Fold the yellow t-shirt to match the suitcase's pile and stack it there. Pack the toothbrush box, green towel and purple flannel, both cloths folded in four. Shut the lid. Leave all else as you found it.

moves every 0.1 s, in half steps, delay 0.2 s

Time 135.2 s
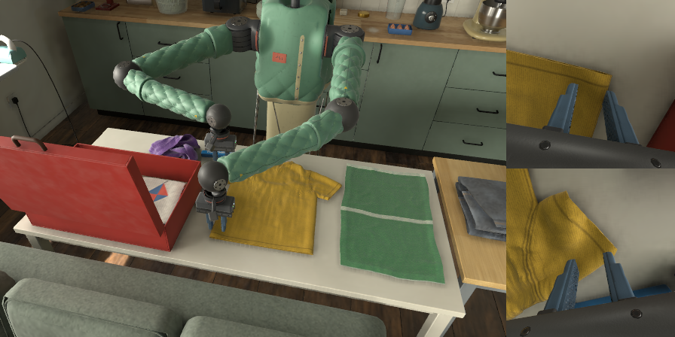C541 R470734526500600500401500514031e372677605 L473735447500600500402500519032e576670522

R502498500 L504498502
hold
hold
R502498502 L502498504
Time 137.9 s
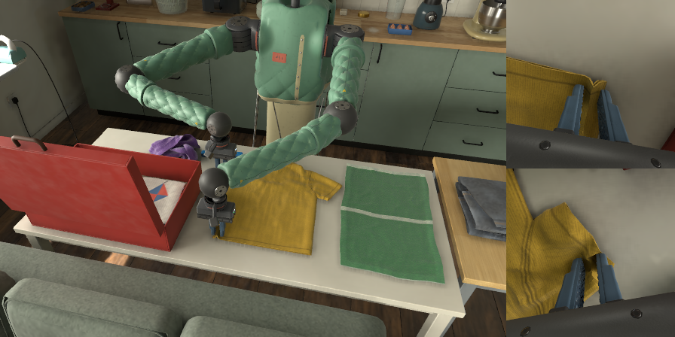C541 R470741524500600499402500520015e373680604 L473741447500600499402500519019e576674523

R508502500500500500495 L508502502500500500495
R510502501500500500495 L510502501
R510502501 L510502501
hold
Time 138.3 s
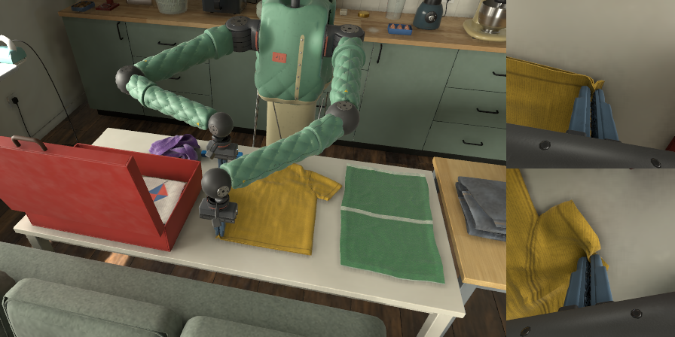C541 R472741524500600499402500520003e374681603 L475741446500600499402500519004e577674523

R506502502 L506504502
L506504502500500500490
hold
L504502502
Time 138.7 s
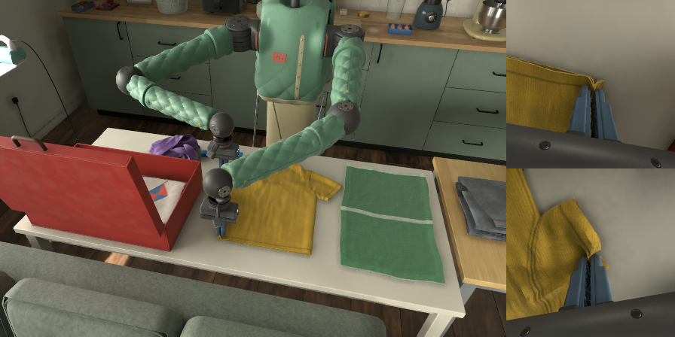C541 R473741524499600499402500520003e375681603 L475741446500600499402500519004e578674522

hold
hold
R504496502 L504500502502500502500
R506488502 L506498502
R508478502502500502500 L506494502500500504500
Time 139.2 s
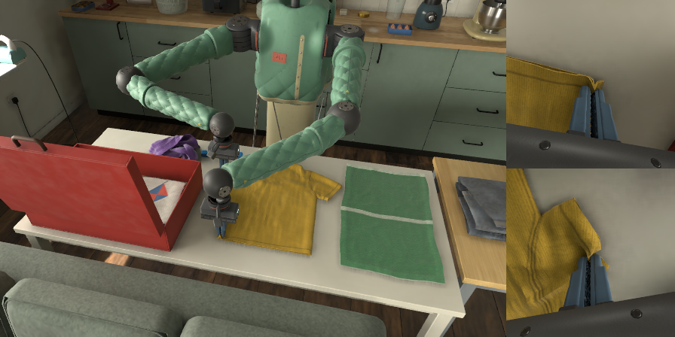C541 R473741524500600499402500520003e375681603 L476741446500600499402500519003e578674522

R510466501 L506488502500500504500
R514460499500500502500 L508484502502500506500
R518456499500500504500 L506480502502500506500
R520456499 L508482502500500506500
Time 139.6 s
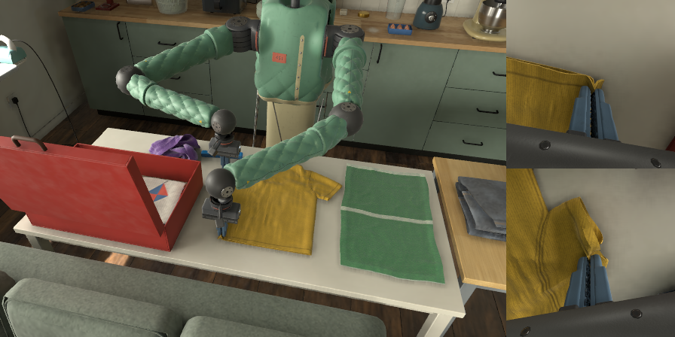C541 R474736524499600500402499520003e376679601 L476740446497600500402497519003e580674522

R524460497502502504500 L508482502500502508500
R526464494502500506500 L510482499503500510500
R530464494502500506500e526484464 L512484499503500510500
R534466496502500506500e530486462 L512486501503500510500
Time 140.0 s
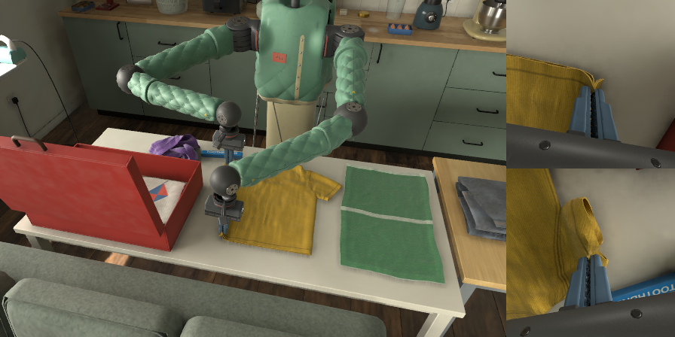C541 R478728523496600501402496520003e378676597 L478737446492600501402492520003e584674521

R536470496500500506500e532490462 L512486501503500510500
R536474494500500506500e536492460 L514486499503500512500
R538476494500500506500e534492462 L512488499503500512500
R540478494500500506500 L514490499503500510500
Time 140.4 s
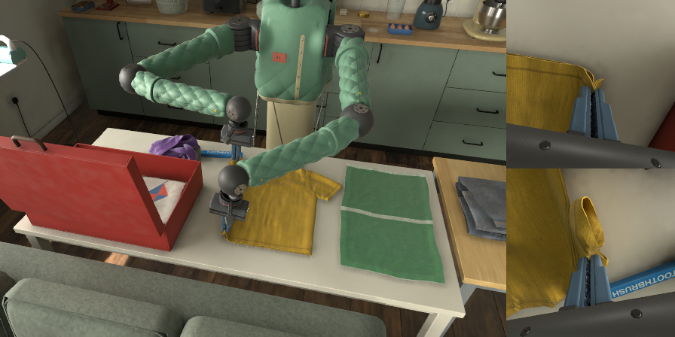C541 R485722521492600502402491520003e384672590 L480734445485599503403485519003e589675521

R542478493500500506500 L514488499503500510500
R542482493502500506500 L516490501501500512500
R542486493502500506500 L516492499501500512500
R544490493500500508500e540474461 L516494499503500512500
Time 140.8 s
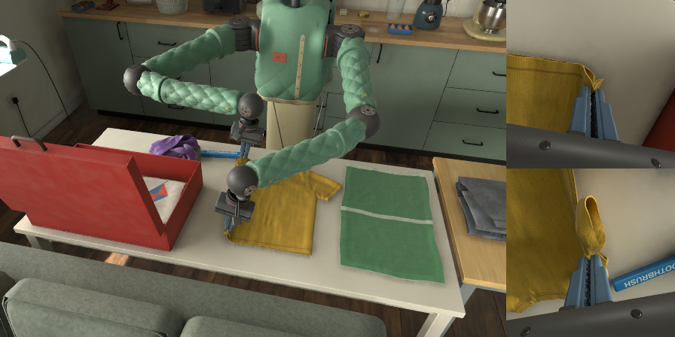C541 R493718520487599503403487520003e390669582 L482733445478597505405477519003e595676520

R544494493500500508500e546458459 L514494499503500512500
R544498493500500508500e546470461 L516498499503500512500
R544506493502500506500e546490463 L514496499503500514500
R542514493502500506500 L514502501503500514500e506528502
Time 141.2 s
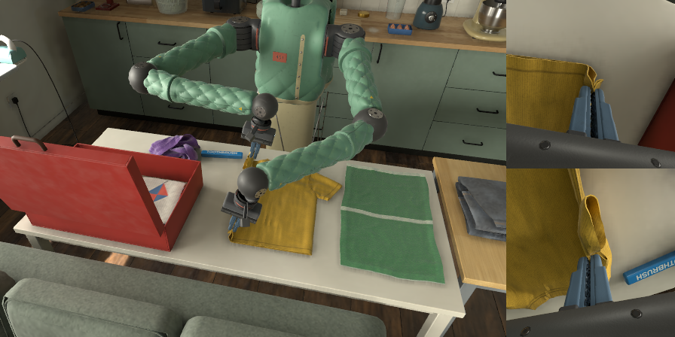C541 R501716518482598504404482520003e399663574 L485732444470595506407469519003e601679521

R542510491500500506500e546488465 L514498499503500514500
R540514496500500506500 L514498499503500512500
R538520496500500506500e548484469 L512504503503500512500
R536522496500500506500 L512502499501500512500
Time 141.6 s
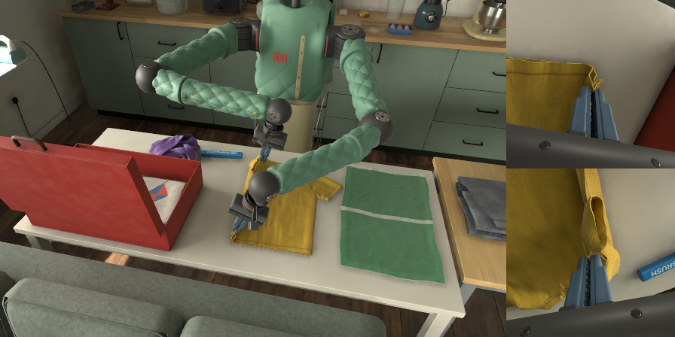C541 R510719516478597505405477520003e408659568 L488733444461592509410460518003e607682521

R536518494500500506500 L512500499501500514500
R534524496502500506500 L512504499503500512500
R532524496500500506500 L510504499503500512500
R530528496500500506500 L510504499503500510500
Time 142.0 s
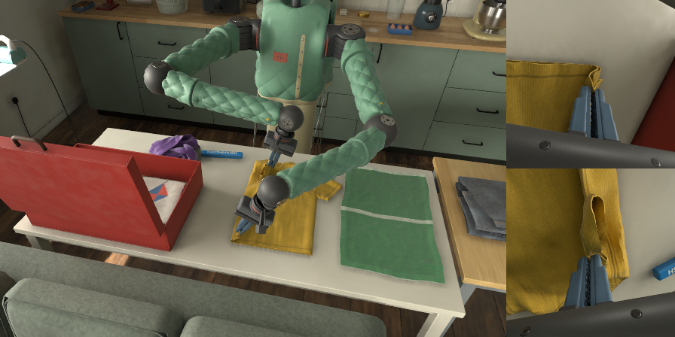C541 R518724515473596506406473519003e417657562 L490734443453588510414452518003e612686522

R528528496500500506500 L510504501503500510500
R524526497 L508504502502500508500
R520524499500500504500 L506504502500500508500
R514518501 L502502502500500506500
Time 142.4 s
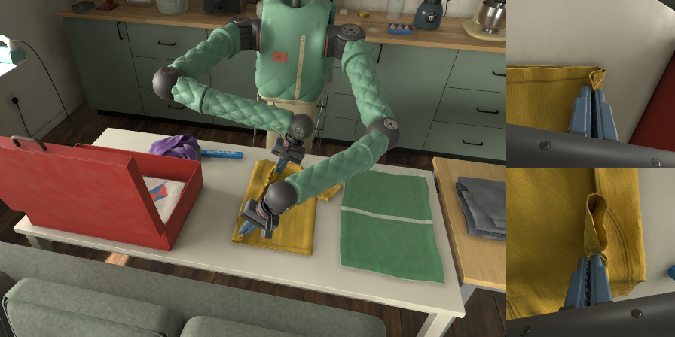C541 R524731513469595507407468519003e425660557 L493736443447584512418445516003e615690523

R510512501500498502500 L502502502
R502504500 L500498502500500502500
hold
hold
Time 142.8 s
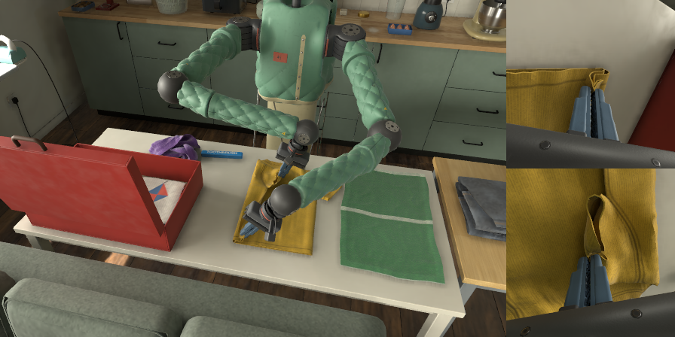C541 R527735513467594507408466518003e429663555 L494737443444582512420443516003e617692524

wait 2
L498498502
R496498502 L496498502
L494498504
L496496504
hold
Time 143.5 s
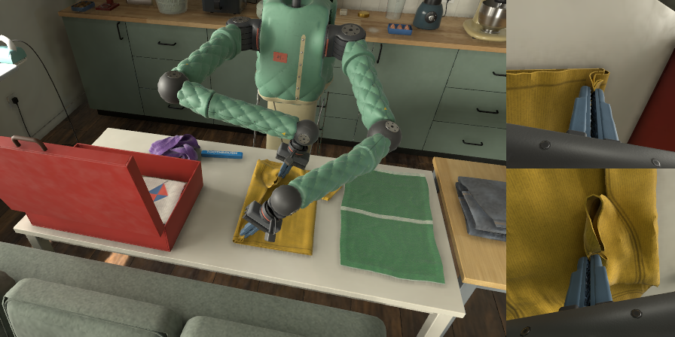C541 R527735513467594507408466518003e429663555 L493737443443582512420442516003e617693524

hold
R498496502500502498504 L500496502500500496510
R498496502498502496508 L498496502497500490507
R498498504498500492500 L498494502495500484500
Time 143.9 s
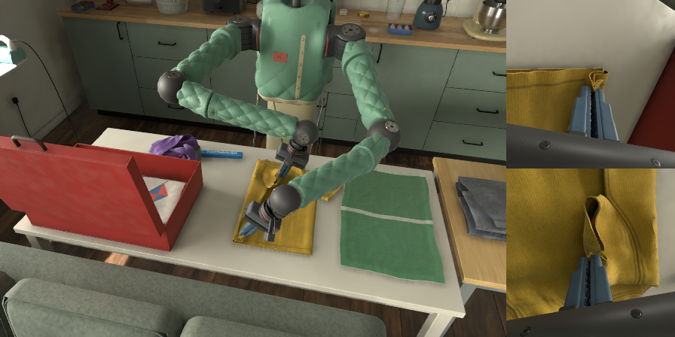C541 R526735513467594507408467518003e429663555 L493737443444582512420442516003e616693524

R498498504497500488515 L498494502495500478508
R498498504497500484500 L498494502494498474500
R500498504495500482509e475518514 L498494504494500470520
R498498502495500482500 L500496502492500468500
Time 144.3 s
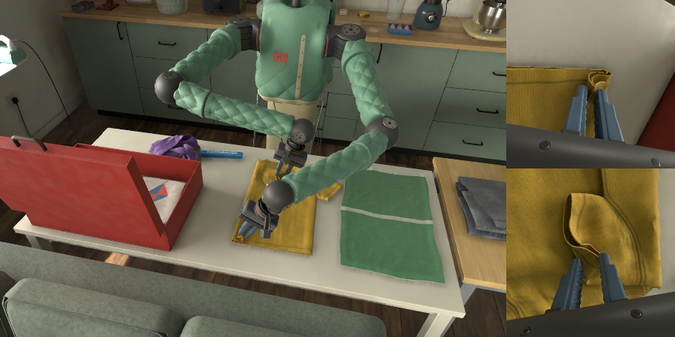C541 R526735513474596506406473520021e426664557 L493736443454588510413453518010e614689523

R498498502497500482509 L498496502492500468509
R500502502497500482500 L500498502494500468500e432468494
R504502502497500482504 L502500502494500470503
R516502501497500484500 L516498499495500476500
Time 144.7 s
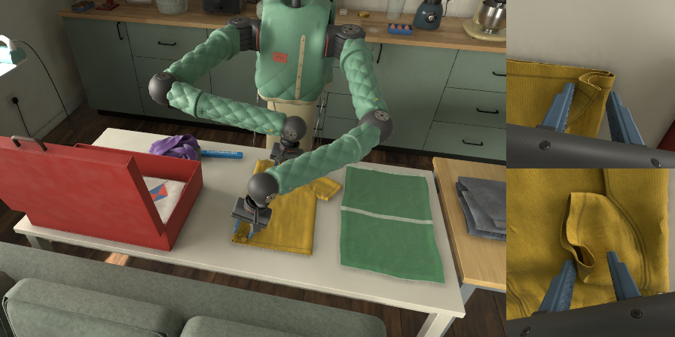C541 R526735513486599503403486520039e419667560 L493737443475597505405475519039e606681521

R530500502497500488500 L532498498497500482500
R542500501497500490500e517514491 L542496493497500486500
R544500499498500492500e521512489 L542496493497500488500
R542498499 L538498496498500492500
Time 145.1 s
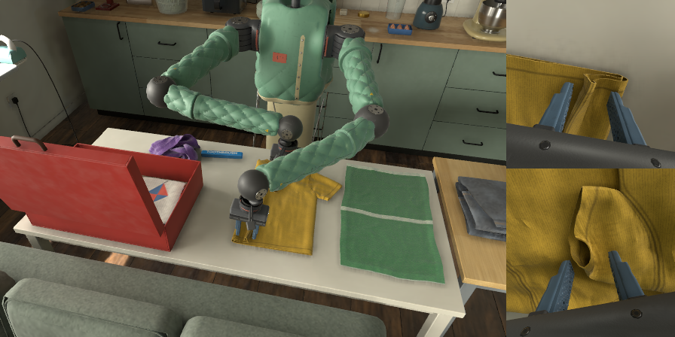C541 R530736513497600501402497520043e417671562 L497737442492600502402491520042e601675520

R540496500500500498503 L534498496498500494503
R542498497 L534496496500500496500
R540498498 L532496496500500496500e496498500
R536496500 L534496496500500496500
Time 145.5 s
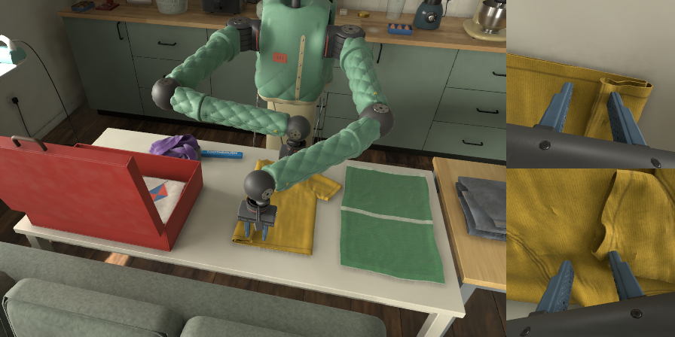C541 R539736512500600500402500520046e422672560 L504737440497600500402497520045e605674520

R528492498498500500496 L536490496498500496496
R518482497 L532482500
R510470497500500500496 L526470502500500498495
R502464498 L516466507
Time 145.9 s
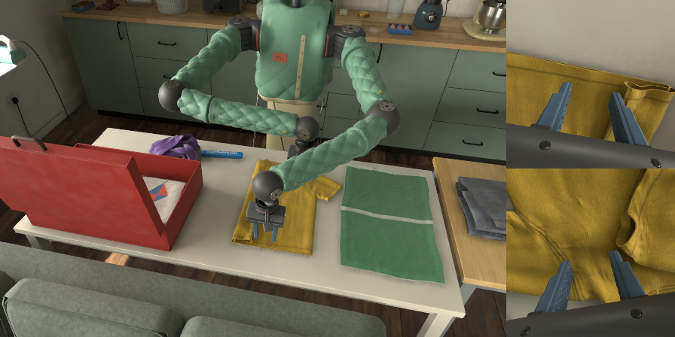C541 R546736512500600500402500520042e428672556 L512736439500600500402500520045e610672520

R500468498 L512470507
R500472498 L508476505
R500480500 L504482504
L500488504
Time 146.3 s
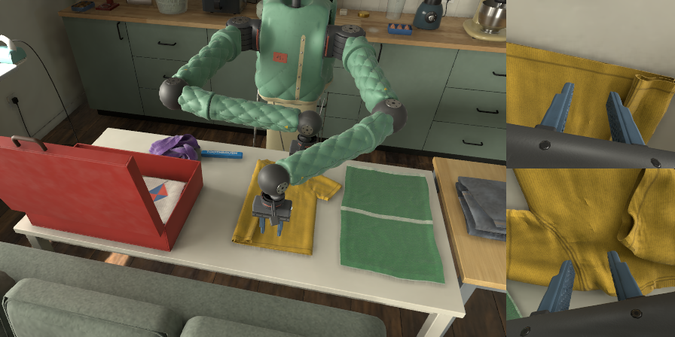C541 R547729511500600500402500520041e429669556 L516730440500600500402500520040e614670520

hold
R498498502
hold
R498496502 L500496502
R490494505 L512492501
R478490505500500500497 L526488498
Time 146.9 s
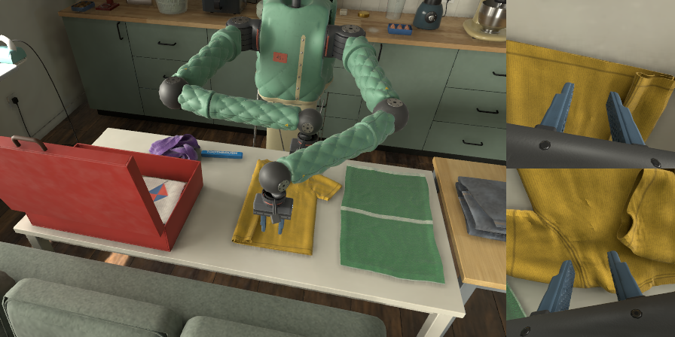C541 R547728510500600500402500520041e430668555 L516729440500600500402500520040e615669520

R464484506 L544482497e516496501
R452482505e461492518 L560478498500500500497
R444478503 L576474501
R438476500 L585476509
